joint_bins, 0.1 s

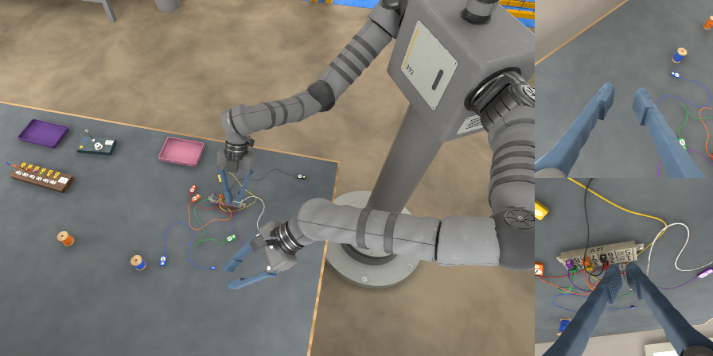R joints 44 -10 -16 69 57 -110 1, 670 43 43, 25 40 -88, -85 52 0, 7. L joints 110 49 -126 97 -144 46 63, 732 319 186, 77 0 -64, 0 -100 0, 26. Camera 730 610 1016, -16 -52 -84, -95 31 -2

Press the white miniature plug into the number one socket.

128 128 128 128 128 129 127 13 128 128 128 128 128 128 128 53
